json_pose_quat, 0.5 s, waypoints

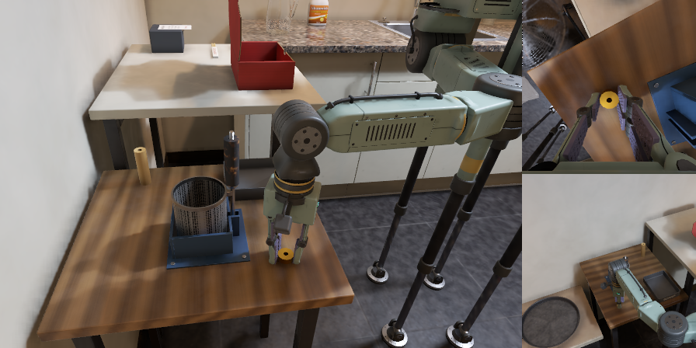R 590 483 21, 0 0 -100, 98 -22 0, 28. Base. Camera 627 925 479, 3 -83 -55, -100 -6 3
{"arm": {"position": [0.590, 0.483, 0.021], "rotation": [0.000, -0.781, -0.625, -0.001], "gripper": 0.028}, "base": [0.000, 0.000, 0.000]}

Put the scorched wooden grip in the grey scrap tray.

{"arm": {"position": [0.590, 0.483, 0.019], "rotation": [0.001, -0.781, -0.625, 0.001], "gripper": 0.039}}
